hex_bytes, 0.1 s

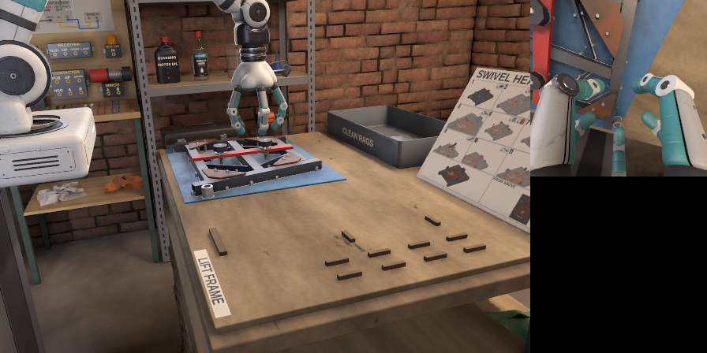R -31 234 1039, 0 100 0, -28 0 -96, 70, tips 0 -43 147, 40 -13 147, 25 34 146, -25 35 146, -41 -13 146. Base. Camera 394, -1 33 94, 100 4 0

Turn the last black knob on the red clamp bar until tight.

8409367F68008008008E5800800800800800800800800800800800800800800800800800800
